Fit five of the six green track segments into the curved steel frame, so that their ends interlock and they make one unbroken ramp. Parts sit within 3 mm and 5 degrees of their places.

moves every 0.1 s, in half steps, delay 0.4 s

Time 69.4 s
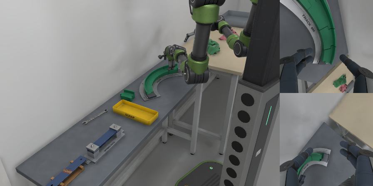C531 R586670703451580536587540529070t500456646i512543646m488543646e645643604 L541690658492585552468448579070t500544646i512457647m488457647e563644529

hold
hold
hold
hold
hold
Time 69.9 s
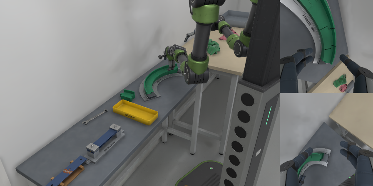C531 R586670703451580536587540530070t500456646i512543646m488543646e645643604 L541690657492585552468448579070t500544646i512457647m488457647e563644529

hold
hold
hold
hold
hold
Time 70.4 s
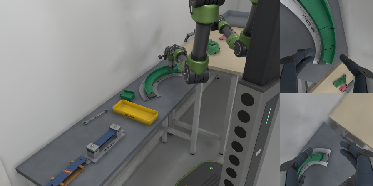C531 R586670703451580536587540529070t500456646i512543646m488543646e645643604 L541690658492585552468448579070t500544646i512457647m488457647e563644529

done
